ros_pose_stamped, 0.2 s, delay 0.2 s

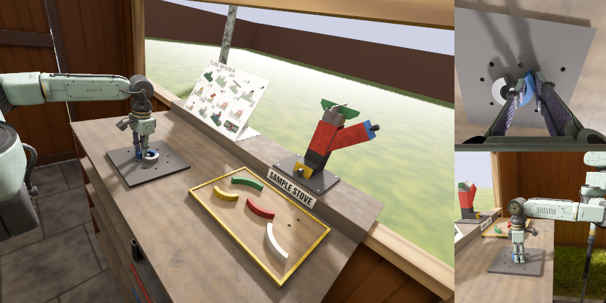R 676 190 32, 0 1 -100, 20 98 0, 18. Base. Camera 191 -364 494, 79 34 -50, 48 -86 17
pose: {position: {x: 0.6760, y: 0.1899, z: 0.0324}, orientation: {x: -0.103, y: -0.995, z: -0.003, w: 0.002}}
gripper: {position: 0.0177}
base: {forward: 0.0000, left: 0.0000, turn_left: 0.000}

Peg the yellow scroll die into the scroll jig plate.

pose: {position: {x: 0.6761, y: 0.1898, z: 0.0420}, orientation: {x: -0.103, y: -0.995, z: -0.002, w: 0.001}}
gripper: {position: 0.0298}
base: {forward: 0.0001, left: 0.0000, turn_left: 0.000}
